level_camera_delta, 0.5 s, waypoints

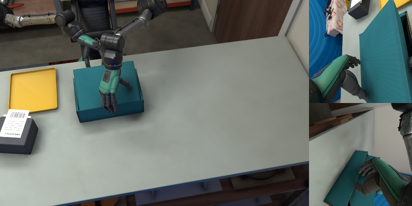R -219 993 848, 3 69 -73, 99 7 11, 30, tips 15 24 124, 21 69 125, 4 69 125, -12 70 122, -27 72 110. L -121 987 709, 42 91 -1, 60 -27 75, 91, tips 8 7 123, 22 -98 126, 4 -100 125, -13 -100 122, -28 -98 105. Base. Camera 1885, 1 82 57, 100 -1 0

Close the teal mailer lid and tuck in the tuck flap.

R495492524500501501501t500500500i500499500m500501500r499502501l500500499 L502512502494495519497t510497502i500501499m500501500r500503500l500501501 B500500500
